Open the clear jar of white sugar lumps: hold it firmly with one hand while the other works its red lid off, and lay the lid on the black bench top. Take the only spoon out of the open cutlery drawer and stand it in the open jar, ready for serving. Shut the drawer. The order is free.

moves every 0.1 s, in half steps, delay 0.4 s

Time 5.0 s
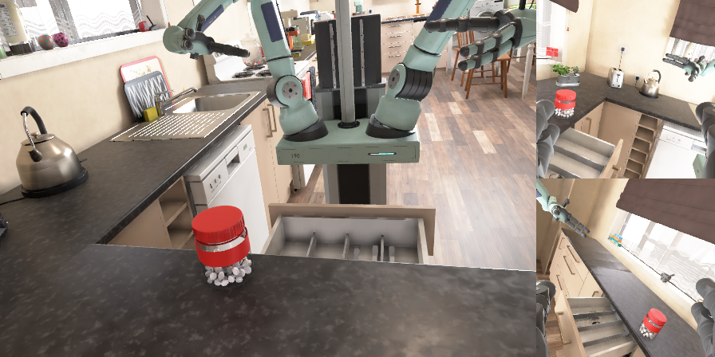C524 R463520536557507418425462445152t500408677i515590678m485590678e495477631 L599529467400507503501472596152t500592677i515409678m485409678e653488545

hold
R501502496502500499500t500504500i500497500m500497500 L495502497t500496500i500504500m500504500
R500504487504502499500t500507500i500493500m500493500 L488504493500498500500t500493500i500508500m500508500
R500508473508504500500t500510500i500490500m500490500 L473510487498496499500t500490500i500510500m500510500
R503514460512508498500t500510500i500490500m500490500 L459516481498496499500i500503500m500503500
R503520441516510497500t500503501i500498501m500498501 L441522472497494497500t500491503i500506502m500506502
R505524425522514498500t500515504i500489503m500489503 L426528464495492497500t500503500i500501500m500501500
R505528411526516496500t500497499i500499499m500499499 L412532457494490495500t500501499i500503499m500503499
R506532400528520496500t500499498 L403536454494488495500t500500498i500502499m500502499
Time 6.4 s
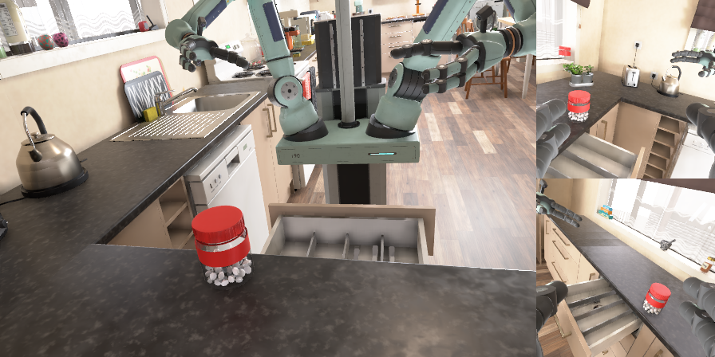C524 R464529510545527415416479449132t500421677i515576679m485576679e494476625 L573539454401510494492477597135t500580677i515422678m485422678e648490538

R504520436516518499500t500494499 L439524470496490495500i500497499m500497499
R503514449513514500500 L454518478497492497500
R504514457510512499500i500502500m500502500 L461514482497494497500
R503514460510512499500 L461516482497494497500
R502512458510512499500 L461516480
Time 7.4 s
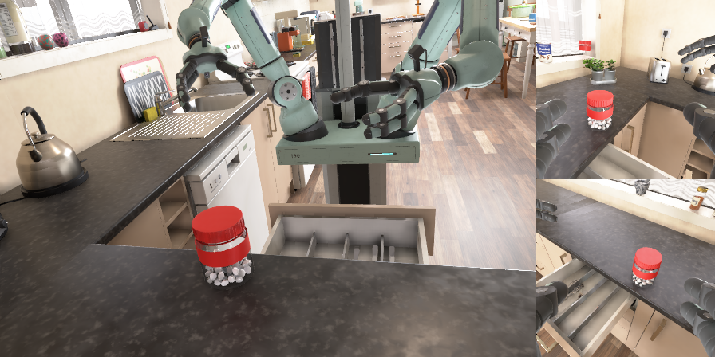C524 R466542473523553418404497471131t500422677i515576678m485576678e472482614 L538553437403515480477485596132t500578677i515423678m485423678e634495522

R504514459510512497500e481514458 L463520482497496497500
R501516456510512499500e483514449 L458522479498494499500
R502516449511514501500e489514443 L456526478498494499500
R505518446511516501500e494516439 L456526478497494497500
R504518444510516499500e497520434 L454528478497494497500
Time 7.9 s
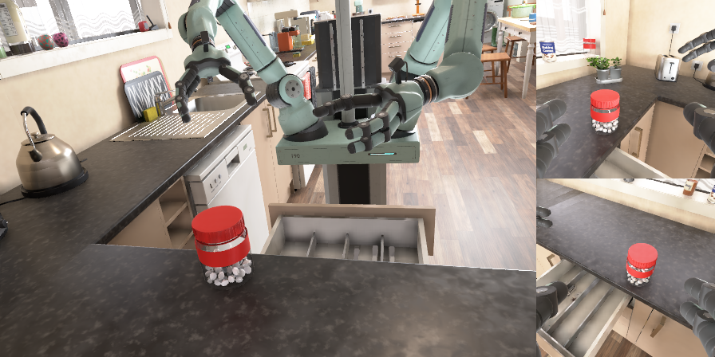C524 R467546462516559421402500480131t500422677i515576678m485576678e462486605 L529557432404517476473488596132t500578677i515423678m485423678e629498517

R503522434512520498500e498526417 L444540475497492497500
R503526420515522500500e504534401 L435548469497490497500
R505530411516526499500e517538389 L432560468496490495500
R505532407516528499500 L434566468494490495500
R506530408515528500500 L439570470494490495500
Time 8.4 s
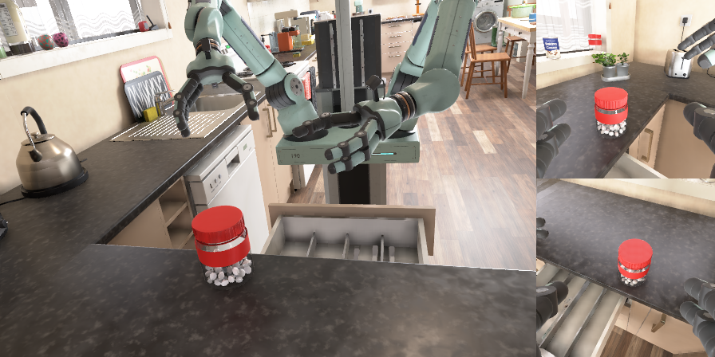C524 R467551448507567426400503493131t500422677i515576678m485576678e459491590 L516565426406518471469491595132t500578677i515423678m485423678e621503511

R506528417513524502500 L446572474494490495500
R505524425511522503500 L454566478496492495500
R503522434509520502500 L463560482496492495500
R504520443507518502500 L470554484497492497500
R503514460504512501500 L478540490498494499500
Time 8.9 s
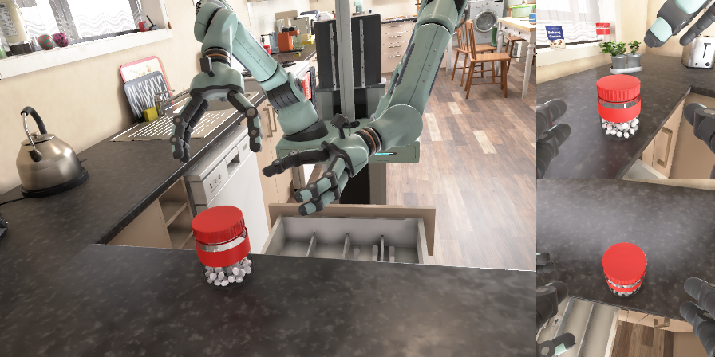C524 R468559425492577437401503517131t500422677i515576678m485576678e465502560 L499582418410521463461496592132t500578677i515423678m485423678e608514501

R503508474502508501500 L488524495498496499500
R501502489 L496510499
R501500496
R500500500500500500500
hold
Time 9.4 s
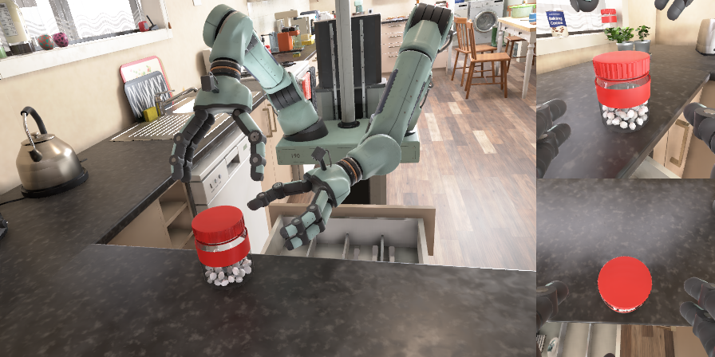C524 R469564410482582445405501531131t500422677i515576678m485576678e479516538 L491596413412522457456500590132t500578677i515423678m485423678e597524496

R500500500t500503500i500499500m500499500 L500500500t500497500i500501500m500501500
R499504498t500506500i500495500m500495500 L493502498t500493500i500504500m500504500
R498512494 L485504492t500494500i500504500m500504500
R495526489i500495500m500495500 L473506485t500497500i500504500m500504500
R494536485i500495500m500495500 L460508477i500504500m500504500
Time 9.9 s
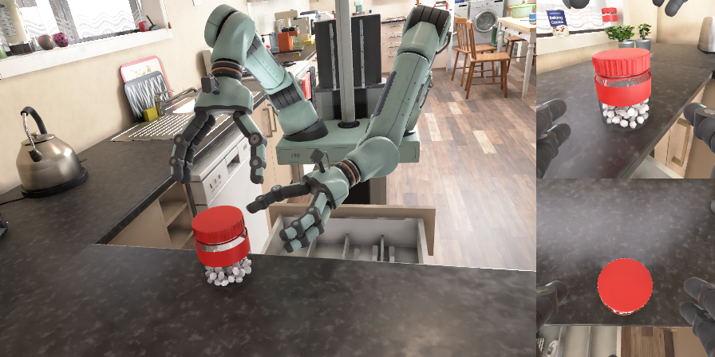C524 R469564409481582446405500533131t500423677i515576678m485576678e481518535 L490596413413522456455500589131t500577677i515423678m485423678e596525496

R492544481t500501500i500495500m500495500 L448514472t500499500i500505500m500505500
R492550479t500502500i500495500m500495500 L441514470i500505500m500505500
R492548481t500503500i500495500m500495500 L441514470t500498500i500505500m500505500
R493542483t500503500i500495500m500495500 L443512471t500497500i500505500m500505500
R494532487t500503500i500495500m500495500 L453510476t500497500i500505500m500505500
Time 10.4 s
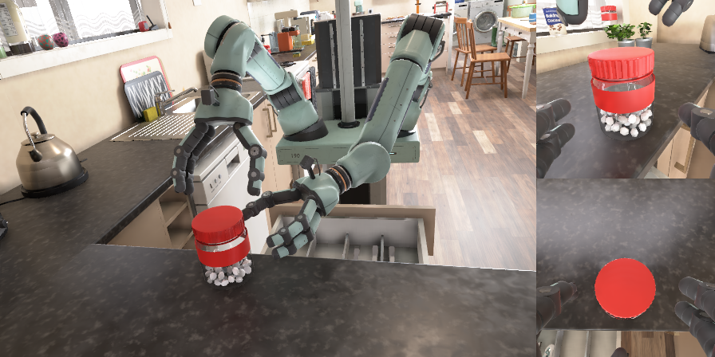C524 R468571407481582446405500532118t500428677i515569678m485569678e480521533 L483598410413522457456500590120t500572677i515429678m485429678e592529495

R497524490t500504500i500495500m500495500 L465510481500498500500t500497500i500505500m500505500
R498514494t500504500i500495500m500495500 L477506486t500497500i500505500m500505500
R499508498t500504500i500495500m500495500 L485502492t500496500i500505500m500505500
Rt500504500i500495500m500495500 L493500496500500500500t500496500i500505500m500505500
Rt500504500i500495500m500495500 L496502499t500496500i500505500m500505500
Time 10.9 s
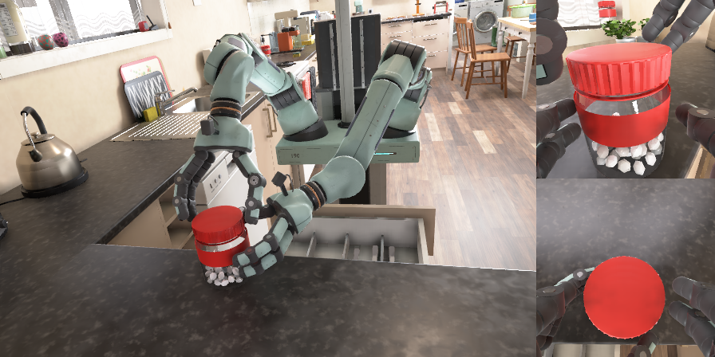C524 R466582402481582446405500532107t500432677i515562678m485562678e480528529 L469602402413522457456500590109t500568677i515436678m485436678e581543492

Rt500504500i500495500m500495500 Lt500496500i500505500m500505500
Rt500504500i500495500m500499500 Lt500496500i500501500m500501500
Rt500504500i500499500 Lt500496500i500499500m500499500
Rt500504500i500501500 Lt500496500
Rt500499500i500499500 Lt500501500
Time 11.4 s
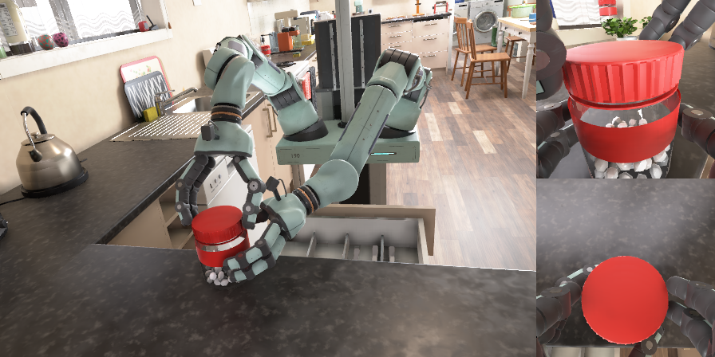C524 R466583402481582446405500533094t500439677i515555678m485555678e480529528 L466603400413523456455500589097t500562677i515443678m485443678e577547492

Rt500511500i500488500m500489500 Lt500489500i500510500m500510500
Rt500526497i500477498m500478498 Lt500474498i500521499m500521499
Rt500538493i500470496m500470496 Lt500462493i500530496m500530496
hold
Rt500538492i500469494m500469495 Lt500462493i500530496m500531496
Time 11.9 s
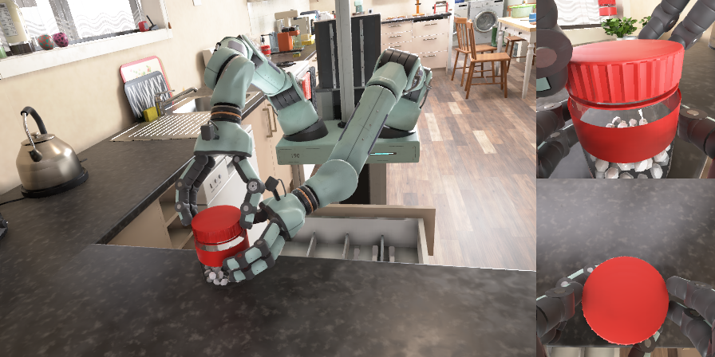C524 R466583402481582446405500533089t500442677i515554678m485555678e480529528 L466603401413523456455500589093t500559677i515443678m485443678e577547493

Rm500468495 L502498499
hold
R502498501
L502498499
hold
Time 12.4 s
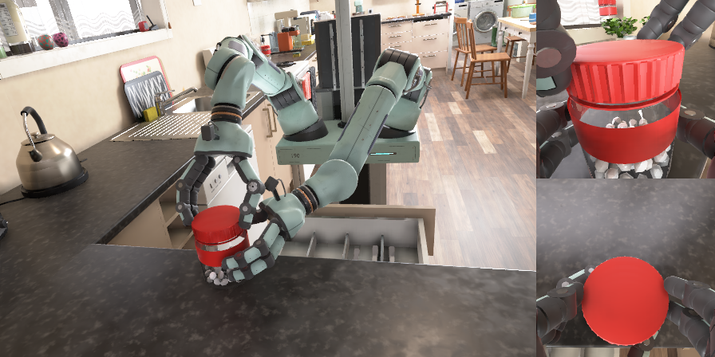C524 R466583402481582446405500533086t500445676i515552678m485554678e480529528 L466603401413523456455500589088t500556677i515446678m485445678e577547493

hold
R500496500
R500494500 L501500502
R501488502 L501502502
R501480502 L501504502
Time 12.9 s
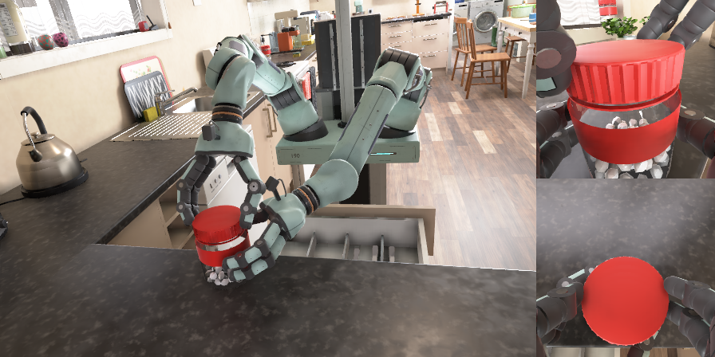C524 R466583402481582446405500533086t500445676i515552678m485554678e481529528 L466603400413523456455500589088t500556677i515446678m485445678e577547493

R501474502 L501506502
R501468502 L502512501
R501476502 L500508500
R500478500 L500508500
R499476498
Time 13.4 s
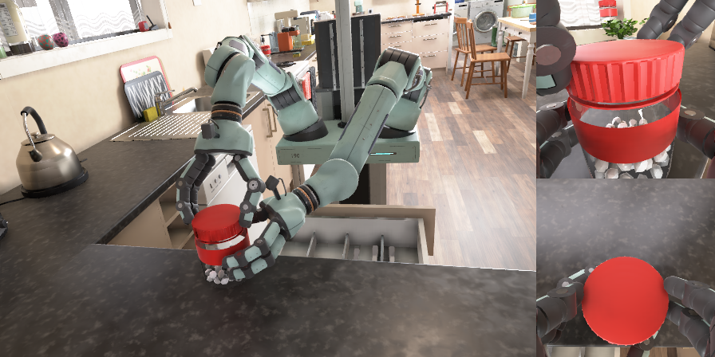C524 R466582401481582446405500533086t500445676i515552678m485554678e481530528 L466603400413523456455500589088t500556677i515446678m485445678e577547493

R500476500
R500482500
R500486500
hold
hold
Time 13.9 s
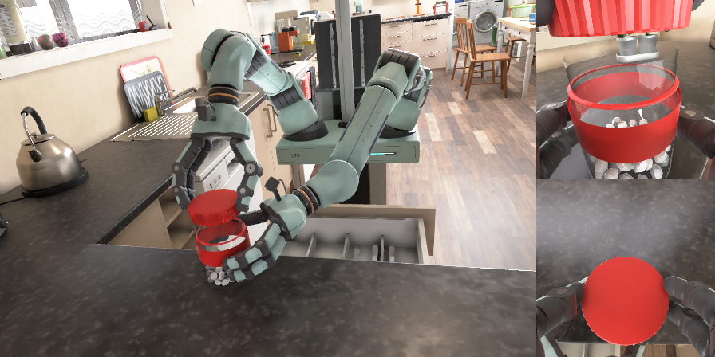C524 R466574402481582446405500532086t500445676i515552678m485554678e483529528 L466603401413522456455500589088t500556677i515446678m485445678e577547492

hold
hold
hold
R498500499
hold
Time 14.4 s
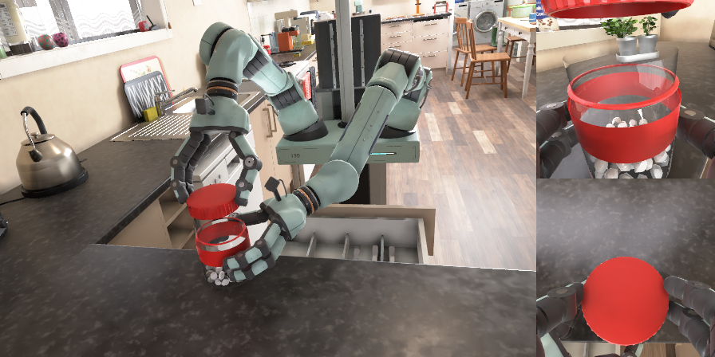C524 R466572402481582446405500532086t500445676i515552678m485554678e484529527 L466603401413522456455500589088t500556677i515446678m485445678e577547492

hold
hold
R491502505
R478500511502502499500
R457496523
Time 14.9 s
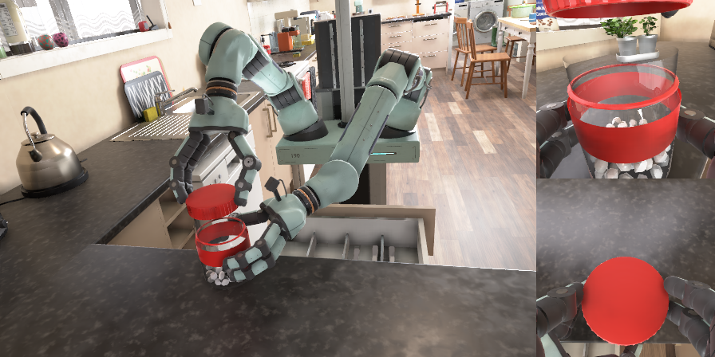C524 R466572402481582446405500532086t500445676i515552678m485554678e484529527 L466603401413522456455500589088t500556677i515446678m485445678e577547492

R439496533504500499500e450484529 L500506500
R421496542504500499500 L500504500
R412498547503500497500
R410500550505502496500 L500502500
R408508548506502498500
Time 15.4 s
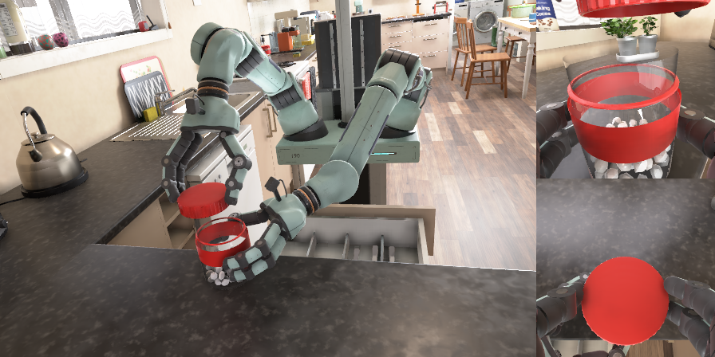C524 R460571405481582447406500533086t500445676i515552678m485554678e481527529 L466603400413522456455500589088t500556677i515446678m485445678e577547492

R414524540506500498500 L500500500
R422540532504500499500
R434562518504502499500
R452578506504502499500
R467590493504502499500
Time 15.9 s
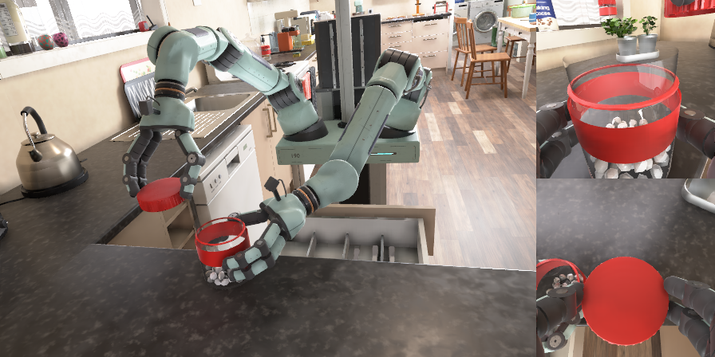C524 R436572418482585450406500534086t500445676i515552678m485554678e466523539 L466603400413523456455500589088t500556677i515446678m485445678e577547492

R480592487504502499500
R489586484504500499500 L500500500
R493572485
R497554489
R498536492e493526492
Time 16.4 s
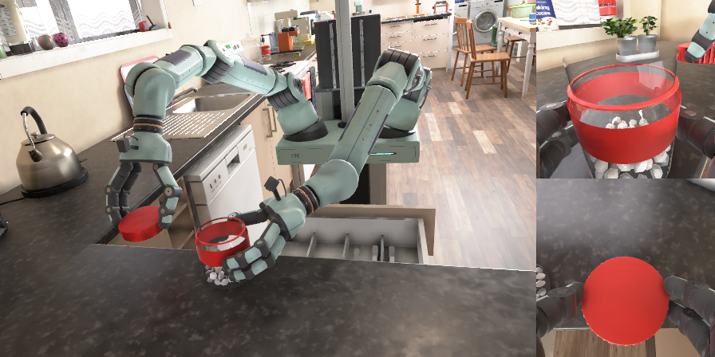C524 R422591420483587453406501535086t500445676i515552678m485554678e458530539 L466603401413523456455500589088t500556677i515446678m485445678e577547492

R499520496
R499512498
hold
hold
hold
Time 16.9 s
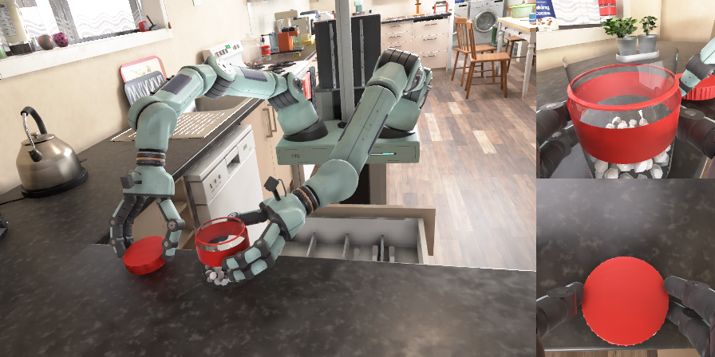C524 R421607417483588455406500535086t500445676i515552678m485554678e457541534 L466603401413523456455500589088t500556677i515446678m485445678e577547493

hold
hold
R500502500
R500508500
R500512500
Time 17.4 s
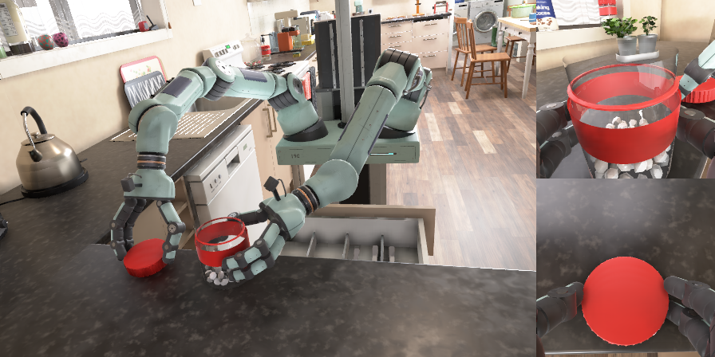C524 R421608417483587454406500535086t500445676i515552678m485554678e456542534 L466603401413523456455500589088t500556677i515446678m485445678e577547493

R500512500
R500500500 L500500500
hold
hold
hold
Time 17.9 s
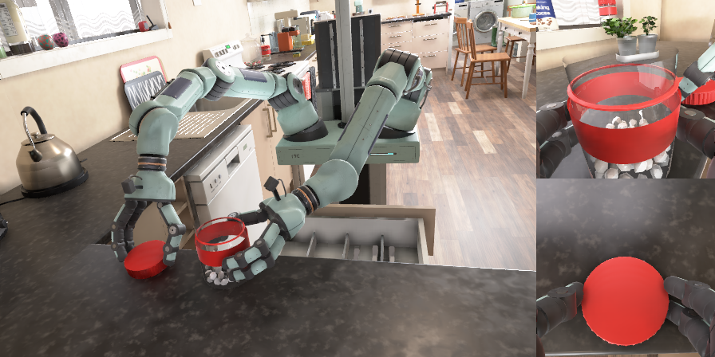C524 R421609417483587454406500535086t500445676i515552678m485554678e456542534 L466603401413523456455500589088t500556677i515446678m485445678e577547493

hold
hold
Lt500470496i500523498m500525498
Lt500476499i500517499m500518499
Lt500498505i500501504m500501504
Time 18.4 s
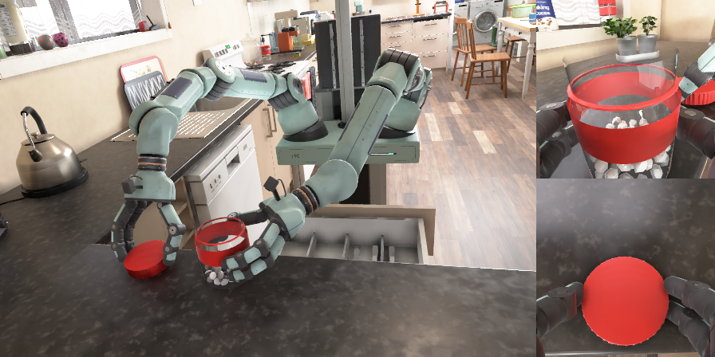C524 R421609417483587454406500535086t500445676i515552678m485553678e456542534 L466603401413523456455500589088t500556677i515446678m485445678e577547493

Lt500520505i500481504m500481504
Lt500531500i500472501m500472501
Lt500530496i500469497m500470497
Lt500515496i500481496
Lt500506497
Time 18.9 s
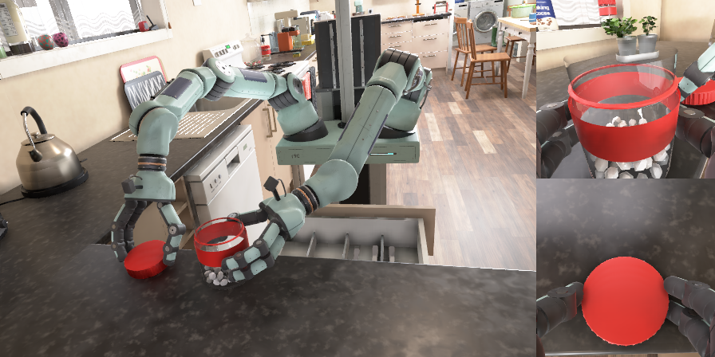C524 R421609417483587454406500535086t500445676i515552678m485554678e456542534 L466603401413523456455500589093t500559679i515443680m485443680e577547493

R500500500 Lt500505498m500497499
Rt500529496i500476497m500476497 L501498502t500501499i500501499m500501499
Rt500510500i500492500m500492500 L507498504t500496500i500505500m500505500
R500500500502500499500t500499500i500501500m500501500 L517494507t500491501i500508500m500508500
L532490516t500489500i500509500m500509500
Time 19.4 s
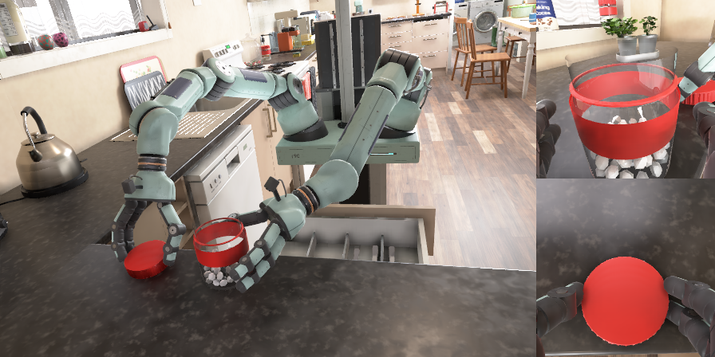C524 R421609417483587454406500535086t500445676i515552678m485553678e456542534 L466603400413523456455500589152t500590677i515410679m485410679e577547492

Ri500501500 L544486522502500499500t500490499i500510499m500510499
R502498501t500501500m500501500 L554478528510498499500t500492499i500510499m500510499
R503496503t500498500i500502500m500503500 L557472529520496498500t500493500i500510500m500510500
R502488508t500494500i500508500m500506500 L549468525527494498500t500494500i500510500m500510500e548438515
R503480510t500489500i500512500m500509500 L537466518530492497500t500494500i500511500m500511500e542448515
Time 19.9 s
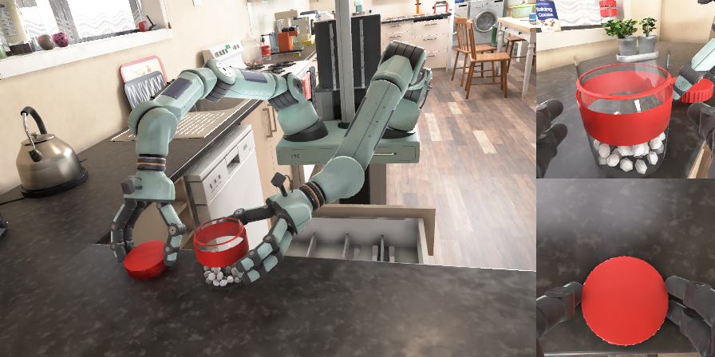C524 R421609417483588455406500535090t500442676i515554678m485555678e457543534 L471601403413523456455500589138t500581677i515420679m485420679e580543493

R503476511t500491500m500508500 L527464515532492497500t500493500i500511500m500511500e529452519
R506476513500496500500t500496500 L520462513530492497500t500492500i500511500m500511500e508454527
R505472515501492502500 L516466510526492496500t500492500i500511500m500511500e487456533
R505472517502490501500 L512466507526492496500t500492500i500511500m500511500e474458537
R505472517502490501500 L512464505526490496500t500491500i500512495m500512495e466460539
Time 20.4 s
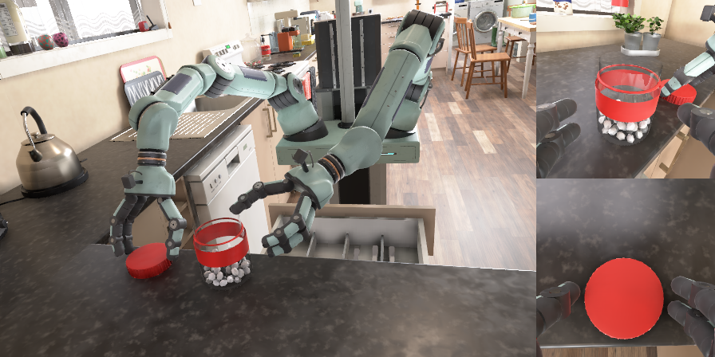C524 R422606418483588455406500535107t500434677i515563678m485563678e456540535 L483594409416533457450482585110t500570677i515437678m485437678e592527496

R508472519503486503500 L512462505526488496500t500491500i500512490m500512490e457464546
R508470521504480505500 L510458505529486498500t500491500i500507493m500507493e450468548
R509468522504478505500 L510458505530486497500t500491498i500504492m500504492e447474547
R512468526504474505500 L512460507532484495500t500490493e451480544
R514468531504468505500 L524462510534480494500t500490488e460482541
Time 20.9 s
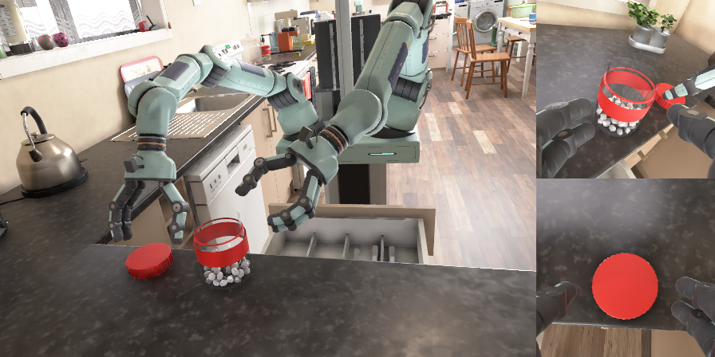C524 R423599423485588455404498528111t500432677i515567678m485566678e454534540 L487585411420545460443464574080t500557677i515455675m485455675e589516504

R518466539504462507500 L533464513538476495500t500491497i500504499m500503499
R522464546505456509500 L547478517542472494500t500500499i500500501m500501500
R525464549505452509500 L558496520545468491500t500499496i500499500m500499500
R526470553503450510500 L565512522545466491500t500494498i500504499m500505499
R527474555501450510500 L563522523543466491500t500501499i500499500m500499500
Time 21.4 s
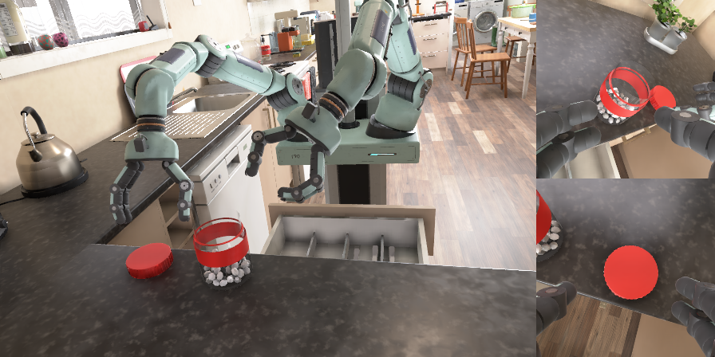C524 R426591430492589455400492503111t500432677i515567678m485566678e451526547 L492574413428559463431448551057t500541668i515462665m485462665e577509516

R529478556500450508500 L563532523541464490500t500501498
R531480555500452508500 L561536522540462488500
R530484558500452508500 L558540520538460487500
R530484558498450509500e479484554 L556544519538458487500
R532486557496450507500 L553550517535456485500
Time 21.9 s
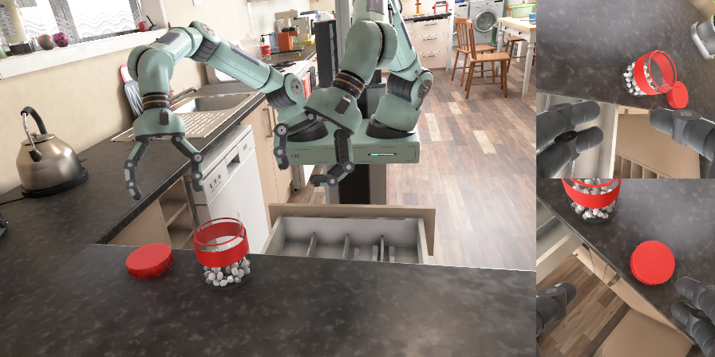C524 R434582443503589455410482459111t500432677i515567678m485566678e447517561 L509575419443577471419442506052t500538667i515464665m485464665e573506523

R530486558496450507500 L547552517533456484500
R530486558494452508500 L540558515530456483500
R532486557492452509500 L537562512528454483500
R532488557492450507500 L530568510524454482500
R532486557492450507500 L523572508523454480500
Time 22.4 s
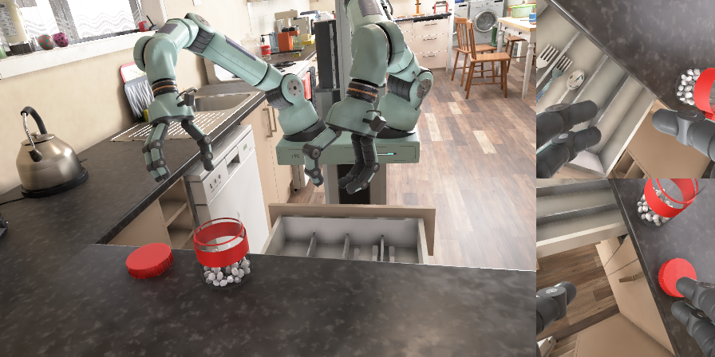C524 R442578459515589457439474425111t500432677i515567678m485566678e442511575 L524587424462591480421458456055t500539664i515462666m485462665e567509524

R532486557490452507500 L514574506521454479500
R531486555490452507500e492494548 L511576503518454478500
R530488558487452506500e489498547 L506574500513458481500
R530488558487452506500e492498548 L502574499510466484500
R530486558485452506500 L500572500507478489500e477568486
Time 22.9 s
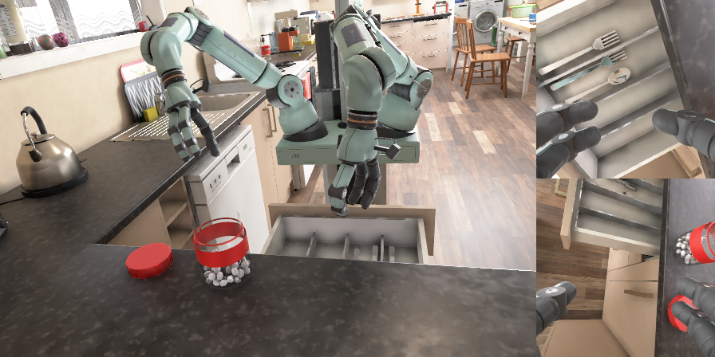C524 R452574476528587459484462409111t500432677i515567678m485566678e440505592 L533607428486599493446487417055t500539664i515462666m485462665e555525519

R532486557485452507500 L500568500505488494500e479558494
R532486557483454505500 L498562501
R532486557483454505500 L500554500
R532486557480454504500 L502540499
R529486556480454504500 L502526499
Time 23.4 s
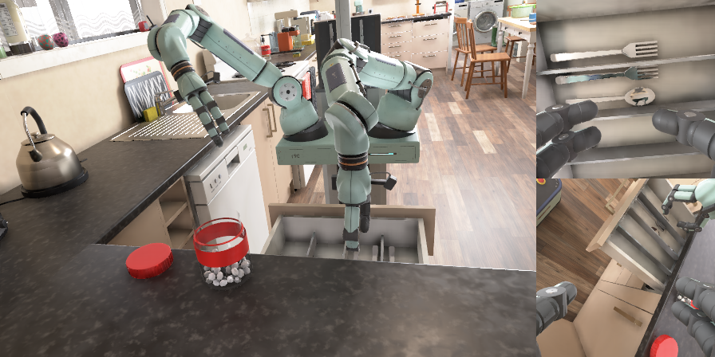C524 R460571490538584462523451416111t500432677i515567678m485566678e439504603 L535624428500600500469500405055t500539664i515462666m485462665e549540515

R530486558478454504500 L500512500
R529486556478456504500
R528488552480460502500 L500498500
R524488545482464501500
R518492532486474502500
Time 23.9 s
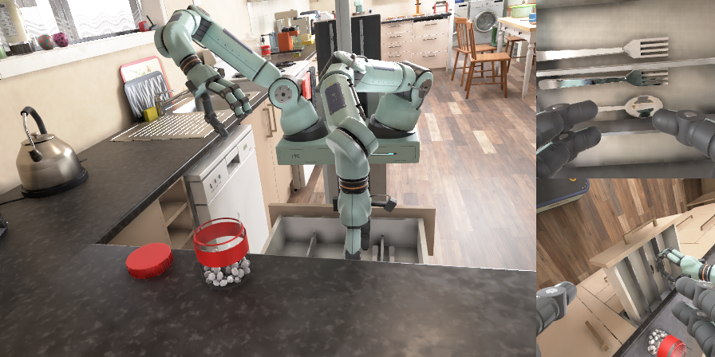C524 R469567507549580465559440447111t500432677i515567678m485566678e437505619 L534636428500600501470501405055t500539664i515462666m485462665e547548513

R511496522492482500500
R507498510
hold
R500498500500500500500
hold
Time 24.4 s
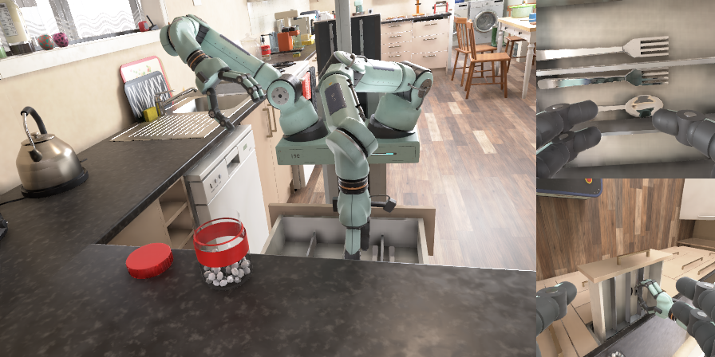C524 R475564517556576468572436474111t500432677i515567678m485566678e433511628 L534636428500600500470500405055t500539664i515462666m485462665e547548514

R500500500
hold
hold
L500502500
L499506498500502500500
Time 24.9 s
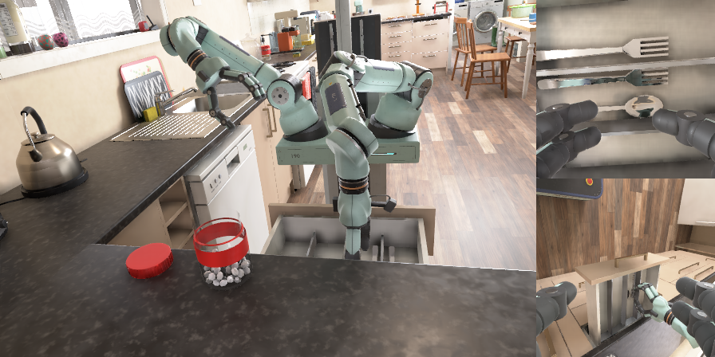C524 R475564518557576469572435476111t500432677i515567678m485566678e432512628 L534636428500600500470500405055t500539664i515462666m485462665e547548514

L500514494500504500500
L500520492498504501500
L497524489498504501500
L494528487500506500500
L490532482
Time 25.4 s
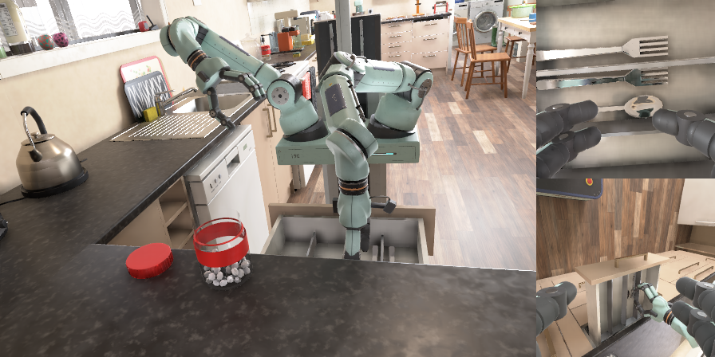C524 R476564518557576469572435476111t500432677i515567678m485566678e432512628 L534636427500600500469500405055t500539664i515462666m485462665e547548513

L488532481
L489530484
L490526488498500501500
L493522492
L494518495
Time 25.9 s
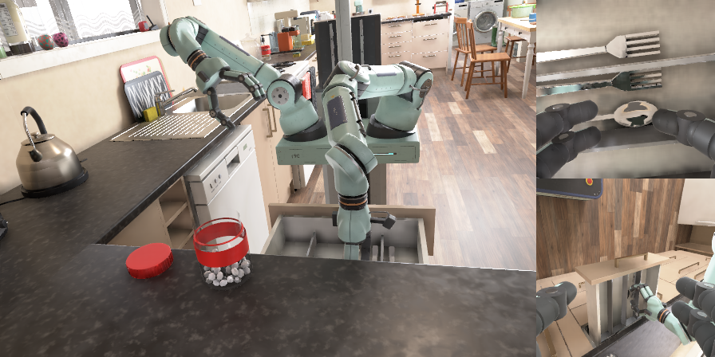C524 R476564518557576469572435476111t500432677i515567678m485566678e432512628 L533644424500600500466500406055t500539664i515462666m485462665e549554509

L499512498
L501506498
hold
hold
L500504500m500500501
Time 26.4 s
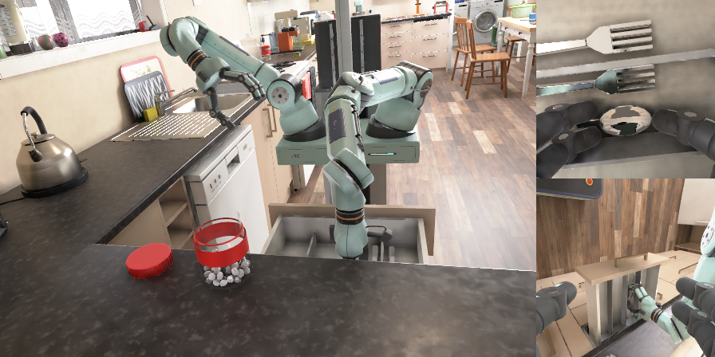C524 R476564518557576469572435476111t500432677i515567678m485566678e432512628 L531650421500600500466500406055t500539664i515462666m485462665e551561506

hold
Lm500501500
Lt500496494i500504494m500504495
L500506500t500495494i500505494m500505495
L502506499t500496496i500505496m500505497
